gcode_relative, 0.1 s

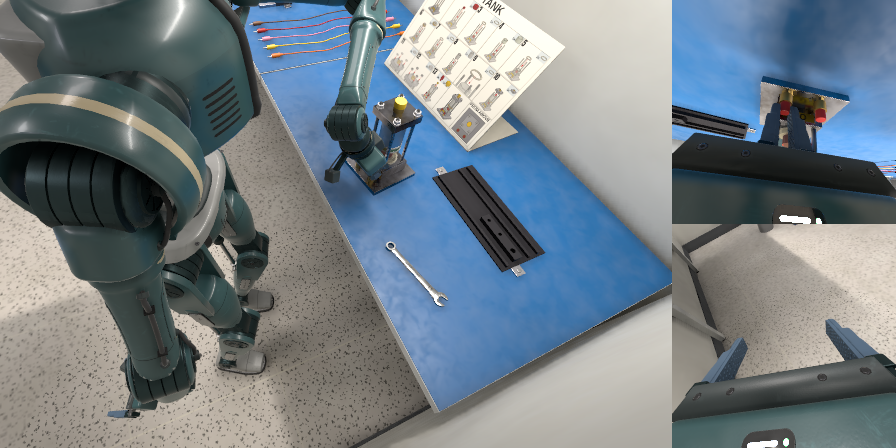R -183 -311 573, -82 -1 -57, -1 100 0, 110. L 390 115 944, 39 27 -88, -56 83 0, 12. Base. Camera 260 -448 1568, 6 55 -84, 100 2 9

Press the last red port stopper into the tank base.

T2 G91 G1 X0.0 Y0.0 Z0.0 A0.0 B0.0 C0.0 S24.1
